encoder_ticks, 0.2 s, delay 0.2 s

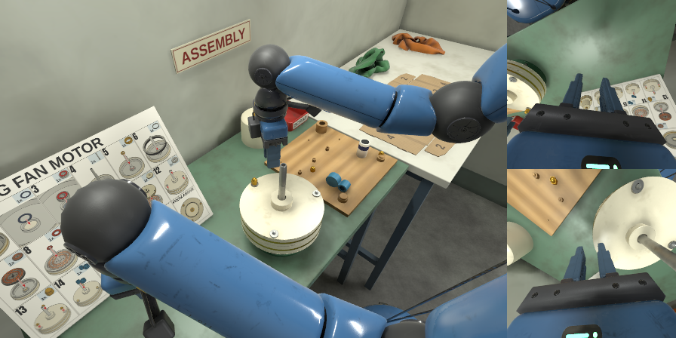R joints -25 24 79 -1 -105 -30, 531 -7 152, -1 -3 -100, -82 58 -1, 25. L joints 23 3 112 7 -111 -50, 440 340 176, 13 -7 -99, 50 87 0, 34. Torso joints 788. Base. Camera 198 372 618, 51 -49 -71, -72 -70 -3
1759,2326,2947,2033,857,1711,25,2309,2086,3328,2130,790,1478,34,788,0,0,2048

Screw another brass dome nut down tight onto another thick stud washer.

1850,2244,3060,2013,819,1420,25,2309,2086,3328,2130,790,1478,34,788,0,0,2048
